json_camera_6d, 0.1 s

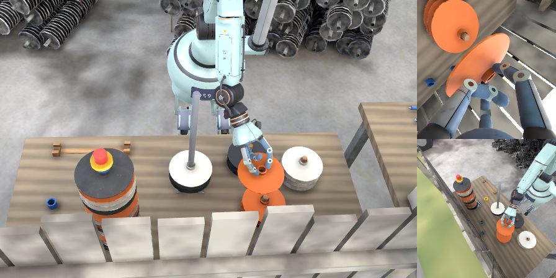R 162 90 1328, 39 91 13, 39 -4 -92, 34, tips 0 28 102, 22 9 149, -21 8 149. Base. Camera 1335, 7 -59 -80
{"arm": {"position": [0.162, 0.090, 1.328], "rotation": [0.832, -0.413, 0.370, 0.390, -0.038, -0.920], "gripper": 0.034, "thumb": [0.000, 0.028, 0.102], "index": [0.022, 0.009, 0.149], "middle": [-0.021, 0.008, 0.149]}, "base": [0.000, 0.000, 0.000]}

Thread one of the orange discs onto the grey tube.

{"arm": {"position": [0.152, 0.057, 1.290], "rotation": [0.805, -0.446, 0.392, 0.414, -0.051, -0.909], "gripper": 0.019, "thumb": [0.000, 0.028, 0.102], "index": [0.011, 0.006, 0.146], "middle": [-0.011, 0.007, 0.146]}, "base": [0.000, 0.000, 0.000]}
